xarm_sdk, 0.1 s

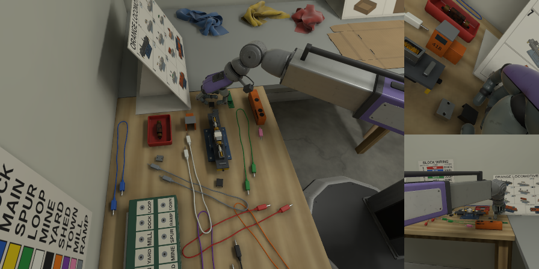R 688 -407 4, 0 0 -100, 99 -15 0, 12, tips 17 26 104, 17 70 105, 6 36 86, -9 32 78, -18 32 70. Base. Camera 804 128 625, -8 -55 -83, -99 14 0
arm.set_servo_cartesian([687.8, -407.1, 4.3, 180.0, -0.3, 81.4])
arm.set_gripper_position(108)
arm.move_thumb(17.2, 26.0, 104.1)
arm.move_index(17.4, 69.5, 105.4)
arm.move_middle(6.4, 36.0, 86.3)
arm.move_ring(-8.5, 31.5, 78.5)
arm.move_little(-18.2, 32.3, 70.2)
base.move(0.0, 0.0, 0.0)

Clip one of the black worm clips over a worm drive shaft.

arm.set_servo_cartesian([689.5, -406.6, -5.5, 180.0, -0.2, 81.1])
arm.set_gripper_position(106)
arm.move_thumb(17.2, 25.3, 104.0)
arm.move_index(16.9, 68.7, 105.3)
arm.move_middle(6.3, 36.5, 85.8)
arm.move_ring(-8.5, 31.4, 78.2)
arm.move_little(-17.9, 32.5, 70.6)
